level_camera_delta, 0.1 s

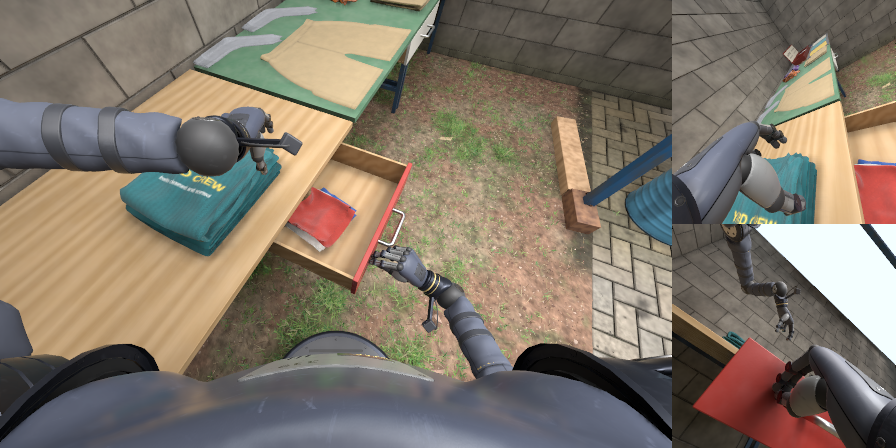R 103 649 263, -85 31 44, -27 -95 14, 0, tips 14 40 124, 23 47 123, 6 49 124, -9 41 60, -21 40 54. L -151 389 410, -1 95 31, 1 31 -95, 80, tips 15 1 124, 24 -94 125, 6 -94 125, -10 -40 66, -21 -39 59. Base. Head 0 60. Camera 1380, 0 87 50, 100 0 0

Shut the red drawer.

R479501512500500500500t500503499i501502501m501500500r500500500l501500500 L499501501500500500499t500500500i500500500m500500500r500500499l500500500 B500500500
